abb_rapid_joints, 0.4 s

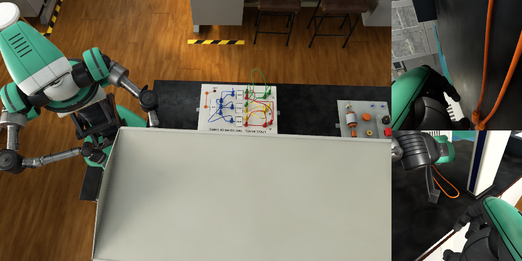R joints 100 24 -95 105 45 -55 108, 539 119 63, 1 53 -85, 100 -1 0, 18, tips 15 23 124, 15 70 125, 6 44 74, -10 41 66, -21 39 60. L joints 88 32 -84 59 23 -35 -2, 814 275 34, 57 62 -54, -74 68 0, 16, tips 15 -25 124, 15 -69 125, 6 -44 74, -10 -40 66, -21 -39 60. Torso joints 163. Base. Camera 1074 358 1396, -39 10 -92, 43 90 -8
T_ROB_R: MoveAbsJ [100.2,24.1,-95.3,105.0,44.7,-55.4,107.9], vmax, fine, tool0;
T_ROB_R: g_MoveTo 18.5;
T_ROB_R: Set_thumb [14.7,23.4,124.5];
T_ROB_R: Set_index [15.2,70.1,125.4];
T_ROB_R: Set_middle [6.1,43.7,74.3];
T_ROB_R: Set_ring [-9.8,40.6,66.1];
T_ROB_R: Set_little [-21.4,38.8,59.7];
T_ROB_L: MoveAbsJ [87.9,32.3,-83.6,59.2,23.2,-35.4,-2.4], vmax, fine, tool0;
T_ROB_L: g_MoveTo 15.9;
T_ROB_L: Set_thumb [15.0,-25.3,124.0];
T_ROB_L: Set_index [15.0,-68.7,125.4];
T_ROB_L: Set_middle [6.1,-43.6,74.3];
T_ROB_L: Set_ring [-9.9,-40.2,66.0];
T_ROB_L: Set_little [-21.3,-39.2,59.8];
Set_torso [163.3];
Set_base [0.0,0.0,0.0];

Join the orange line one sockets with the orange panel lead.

T_ROB_R: g_MoveTo 18.8;
T_ROB_R: Set_thumb [14.7,23.7,124.5];
T_ROB_R: Set_index [14.6,69.5,125.4];
T_ROB_R: Set_middle [6.0,43.7,74.5];
T_ROB_R: Set_ring [-9.8,40.6,66.2];
T_ROB_R: Set_little [-20.8,38.8,59.0];
T_ROB_L: MoveAbsJ [86.1,31.8,-83.2,59.6,20.3,-35.7,0.0], vmax, fine, tool0;
T_ROB_L: g_MoveTo 16.2;
T_ROB_L: Set_thumb [15.1,-25.1,124.0];
T_ROB_L: Set_index [15.5,-69.2,125.3];
T_ROB_L: Set_middle [6.1,-43.5,74.6];
T_ROB_L: Set_ring [-10.0,-40.2,66.4];
T_ROB_L: Set_little [-21.1,-39.2,60.2];
Set_base [-0.1,0.1,0.0];
